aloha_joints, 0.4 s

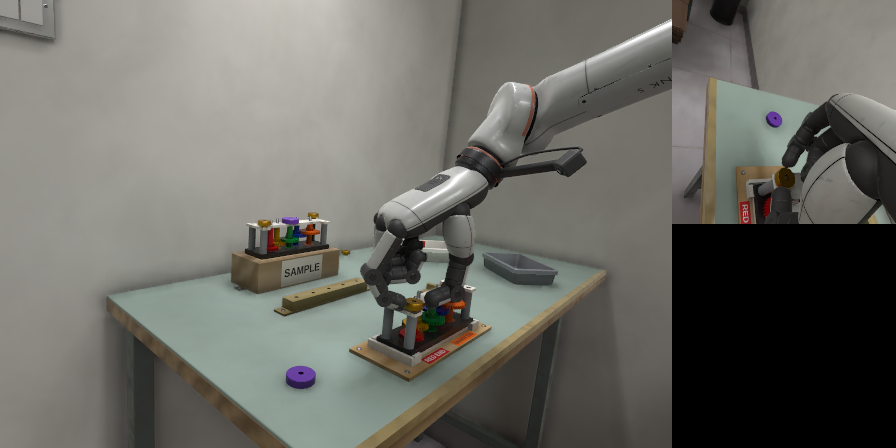R joints -27 -3 114 21 70 -106, 399 325 874, 0 1 -100, -9 100 1, 14, tips 23 42 154, 26 91 156, 9 63 102, -14 58 91, -30 57 82. Torso joints 302. Base. Camera -83 515 1065, 97 -16 -17, -15 -99 7
[-0.474, -0.051, 1.995, 0.372, 1.225, -1.848, 0.10, 0.023, 0.042, 0.154, 0.026, 0.091, 0.156, 0.009, 0.063, 0.102, -0.014, 0.058, 0.091, -0.030, 0.057, 0.082, 0.302, 0.000, 0.000, 0.000]

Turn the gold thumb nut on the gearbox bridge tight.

[-0.474, -0.052, 1.995, 0.373, 1.225, -1.848, 0.01, 0.007, 0.051, 0.154, 0.041, 0.083, 0.156, 0.009, 0.063, 0.101, -0.014, 0.058, 0.091, -0.030, 0.057, 0.082, 0.302, 0.000, 0.000, 0.000]
